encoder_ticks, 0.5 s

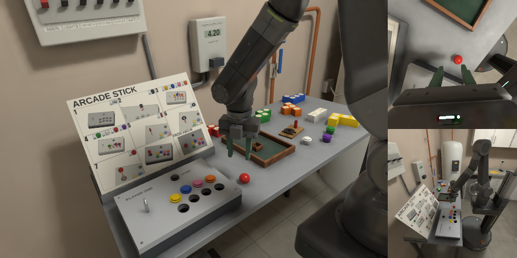R joints -21 31 112 1 36 77, 415 65 902, 0 1 -100, -84 -54 -1, 43. Torso joints 468. Base. Camera -24 470 1305, 77 -45 -46, -54 -84 -9
1815,2402,3326,2056,2461,2924,43,468,0,0,2048

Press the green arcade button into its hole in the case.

2032,2404,3337,2053,2452,2651,43,468,0,0,2048
